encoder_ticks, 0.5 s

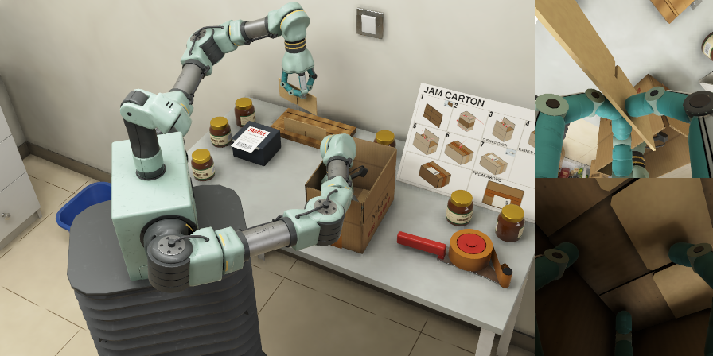R joints 81 -11 -88 63 -132 107 -41, 493 148 26, -2 1 -100, -15 -99 -1, 91, tips 0 -54 147, 46 27 147, -46 27 147. L joints 113 66 -90 94 -123 133 15, 457 413 264, 5 -11 -99, 84 54 -2, 0, tips 0 10 132, 5 -5 132, -5 -5 131. Torso joints 305. Base. Camera 153 -1205 1380, 8 75 -65, 98 -17 -7
2971,1923,1041,2768,543,3266,1576,91,0,-54,147,46,27,147,-46,27,147,3338,2799,1024,3115,645,3556,2218,0,0,10,132,5,-5,132,-5,-5,131,305,0,0,2048

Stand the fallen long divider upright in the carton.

2986,1922,1033,2717,565,3273,1522,101,0,-58,147,51,29,146,-51,29,147,3338,2799,1024,3115,645,3556,2218,16,0,-10,116,-17,10,106,17,10,106,305,0,0,2048
